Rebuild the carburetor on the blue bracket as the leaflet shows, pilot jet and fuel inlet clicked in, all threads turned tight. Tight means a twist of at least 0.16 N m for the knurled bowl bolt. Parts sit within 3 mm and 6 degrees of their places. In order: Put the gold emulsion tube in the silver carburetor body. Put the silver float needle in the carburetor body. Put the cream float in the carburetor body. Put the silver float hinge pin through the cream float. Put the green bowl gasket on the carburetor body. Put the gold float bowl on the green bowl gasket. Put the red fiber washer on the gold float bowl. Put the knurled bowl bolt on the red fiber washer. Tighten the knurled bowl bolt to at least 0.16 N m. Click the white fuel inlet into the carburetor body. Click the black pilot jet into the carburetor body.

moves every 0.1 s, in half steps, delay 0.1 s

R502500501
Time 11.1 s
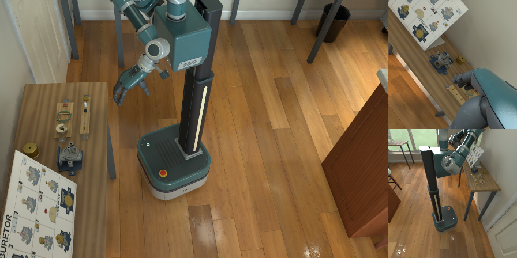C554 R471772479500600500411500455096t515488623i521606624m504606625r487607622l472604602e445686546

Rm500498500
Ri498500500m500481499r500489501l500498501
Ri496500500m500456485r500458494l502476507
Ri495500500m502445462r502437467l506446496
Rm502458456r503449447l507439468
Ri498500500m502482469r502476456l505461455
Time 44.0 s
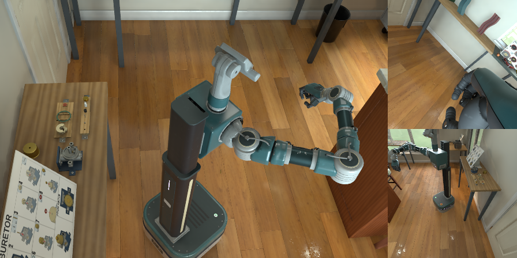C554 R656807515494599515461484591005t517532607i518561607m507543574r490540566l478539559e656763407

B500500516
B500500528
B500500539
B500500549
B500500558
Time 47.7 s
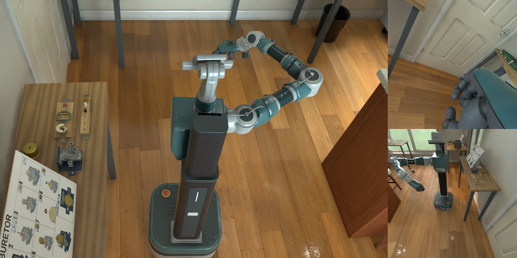C554 R568821584485599505405484528005t517532607i518561607m507543574r490540566l478539559e650776515

R500554497e501552498
R498550499e500552500
R498546499e500550500
R497548498e500550500
R498546499e500550500
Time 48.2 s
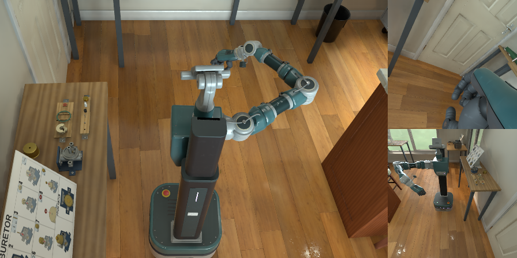C554 R568835584485599505405484529005t517532607i518561607m507543574r490540566l478539559e650789515

R498548499e500552500
R498546499e500550500
R498548496e501550498
R498548496e501550498
R498548499e500552500
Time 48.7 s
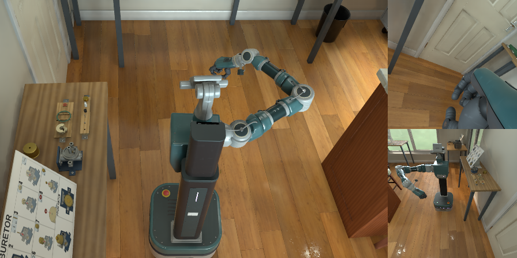C554 R568847584485599505405484528005t517532607i518561607m507543574r490540566l478539559e650801515

R498546499e500550500
R498546499e500550500
R498548499e500550500
R498548499e500552500
R498546499e500550500
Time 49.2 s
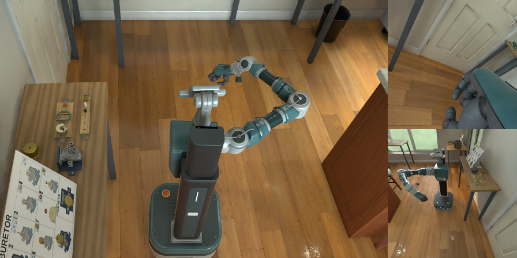C554 R568860584485599505405484528005t517532607i518561607m507543574r490540566l478539559e650814515

R498546496e501550498
R500546497e501550498
R498548499e500550500
R498546499e500550500
R498550499e500550500
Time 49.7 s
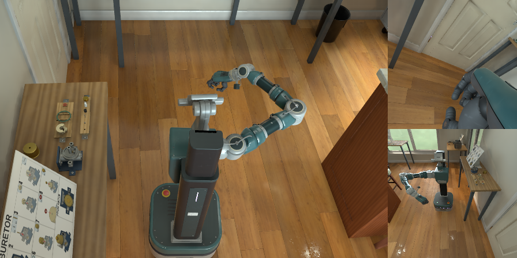C554 R568872584485599505405484528005t517532607i518561607m507543574r490540566l478539559e650826515

R498548499e500550500
R498546499e500550500
R498546499e500550500
R500548497e501550498
R500550497e501552498
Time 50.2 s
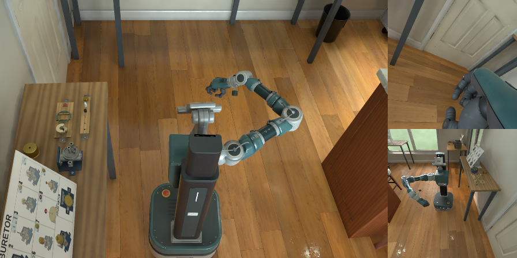C554 R568884584485599505405484528005t517532607i518561607m507543574r490540566l478539559e650839515

R498546499e500550500
R498548499e500550500
R498548499e500550500
R498548499e500550500
R498544499e500550500
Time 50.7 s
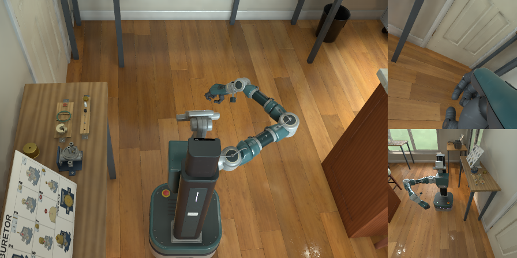C554 R568897584485599505405484528005t517532607i518561607m507543574r490540566l478539559e650851515

R498538499e500548500
R500532497e501542498
R498524499e500530500
R498518499e500520500
R498512499e500514500
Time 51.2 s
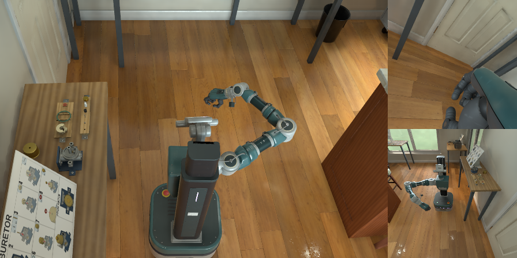C554 R568905584485599505405484528005t517532607i518561607m507543574r490540566l478539559e650862515

hold
hold
hold
hold
R502512497t500499499i500501500
R507528493
